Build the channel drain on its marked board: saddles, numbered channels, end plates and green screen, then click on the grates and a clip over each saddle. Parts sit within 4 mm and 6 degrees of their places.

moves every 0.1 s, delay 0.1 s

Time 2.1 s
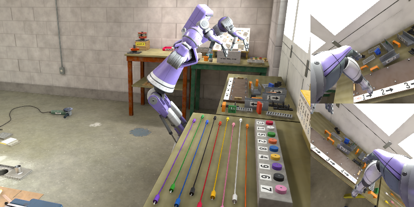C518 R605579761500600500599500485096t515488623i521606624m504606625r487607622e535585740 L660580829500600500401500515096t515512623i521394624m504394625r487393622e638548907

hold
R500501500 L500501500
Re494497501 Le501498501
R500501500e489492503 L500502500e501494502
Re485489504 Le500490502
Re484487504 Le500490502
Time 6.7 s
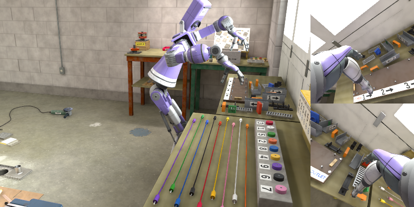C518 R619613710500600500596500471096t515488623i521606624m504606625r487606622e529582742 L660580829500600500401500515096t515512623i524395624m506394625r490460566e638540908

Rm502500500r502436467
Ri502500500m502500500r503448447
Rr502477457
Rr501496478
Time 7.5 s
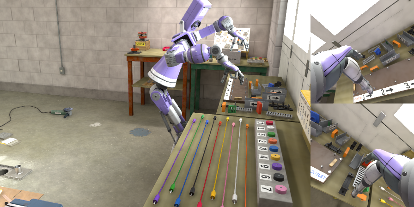C518 R620614709500600500596500471096t515488623i524604625m506606625r490539567e529583742 L660580829500600500401500515096t515512623i524395624m506394625r490460566e638540908

R500533499499500501500t500508501m500495500
R500542499t500505500i500498500m500495500
R500543500t500505501i500497500r500500499
R500537500t500510501i500494501m500494500r500500497
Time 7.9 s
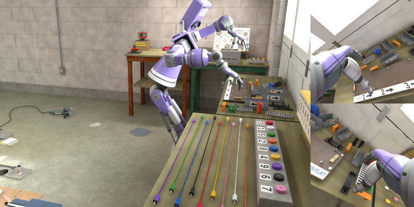C518 R619628709499600500596501471085t515498624i524597625m506598625r490540566e528584743 L660580829500600500401500515096t515512623i524395624m506394625r490460566e638540908

R500525500t500502500i500499500m500499500r501500500
R500511500t500497500r500500501
Rt500494499
hold
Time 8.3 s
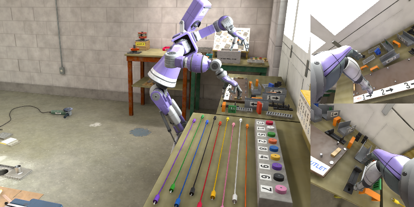C518 R620637709499600500596501471080t515500625i524595626m506595625r490540566e528585743 L660580829500600500401500515096t515512623i524395624m506394625r490460566e638540908

Ri500501500
R500504501
R501511502500499499500e501497499
R501517501
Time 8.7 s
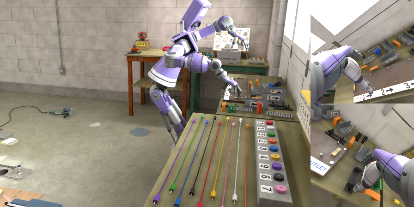C518 R620638709499600500596500471083t515498624i524596626m506596625r490540566e528584743 L660580829500600500401500515096t515512623i524395624m506394625r490460566e638540908

R500517500t500502500m500499500
R500514500t500506500i500496500m500495500
R500509500t500506500
R500504500t500506500i500496500m500495500
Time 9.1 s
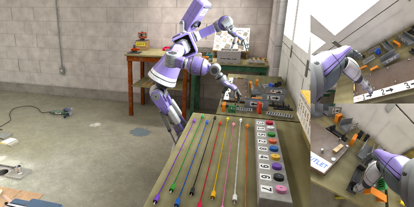C518 R620644710500600500596500472077t515501624i524594626m506593625r490540566e528584743 L660580829500600500401500515096t515512623i524395624m506394625r490460566e638540908

Rt500506500i500496500m500495500
Rt500506500i500496500m500495500
Rt500505500i500496500m500495500
Rt500500501i500496500m501500500
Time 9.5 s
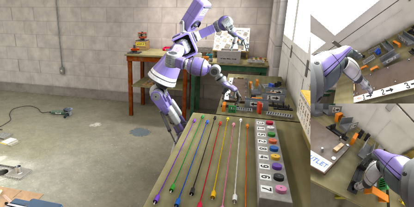C518 R620645710500600500596500471067t515507624i524589626m506588625r490540566e528584743 L660580829500600500401500515096t515512623i524395624m506394625r490460566e638540908

Ri500501500
R500496501t500509500i500498500m500496500r500500499
R500490501t501518499i499494500m500492499r500500497
R503483504t501523498i499490500m499489499
